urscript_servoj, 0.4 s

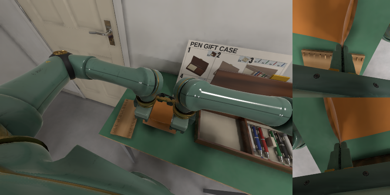R joints 87 16 -90 113 114 -112 41, 373 -7 83, 0 1 -100, 100 4 0, 2. L joints 83 36 -86 128 113 -114 41, 366 116 83, 1 0 -100, -100 -4 -1, 2. Torso joints 279. Base. Head 23 52. Camera 159 29 507, 57 24 -79, 39 -92 0
servoj([1.5164, 0.2729, -1.5687, 1.9773, 1.9811, -1.9466, 0.7222]) # right
rq_move(249) # right
servoj([1.4547, 0.6342, -1.5095, 2.2310, 1.9716, -1.9955, 0.7138]) # left
rq_move(249) # left
set_torso([0.279])
set_base([0.000, 0.000, 0.0000])
set_head([0.4002, 0.9079])

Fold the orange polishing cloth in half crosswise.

servoj([1.4930, 0.2280, -1.4670, 1.6603, 1.9921, -1.9969, 0.4592]) # right
rq_move(248) # right
servoj([1.4536, 0.5861, -1.4263, 1.9248, 1.9981, -2.0093, 0.4519]) # left
rq_move(248) # left
